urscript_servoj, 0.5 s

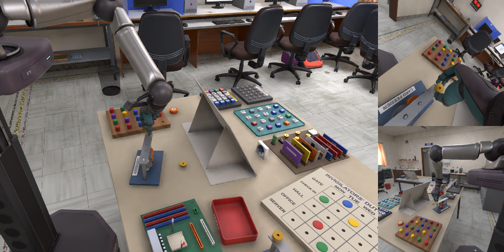R joints -40 92 -53 86 -80 -89 13, 458 117 140, 0 0 -100, -45 89 0, 19, tips 15 28 124, 24 61 126, 6 63 125, -11 43 56, -22 42 51. Torso joints 956. Camera 604 -729 749, 1 82 -57, 100 1 4
servoj([-0.6976, 1.6061, -0.9250, 1.5048, -1.4037, -1.5465, 0.2235])
rq_move(203)
set_thumb([0.015, 0.028, 0.124])
set_index([0.024, 0.061, 0.126])
set_middle([0.006, 0.063, 0.125])
set_ring([-0.011, 0.043, 0.056])
set_little([-0.022, 0.042, 0.051])
set_torso([0.956])

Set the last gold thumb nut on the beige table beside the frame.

servoj([-0.8526, 1.4732, -0.6857, 1.8798, -0.8612, -1.2256, 0.5065])
rq_move(242)
set_thumb([0.016, 0.042, 0.120])
set_index([0.023, 0.056, 0.124])
set_middle([0.006, 0.057, 0.123])
set_ring([-0.010, 0.043, 0.056])
set_torso([0.958])
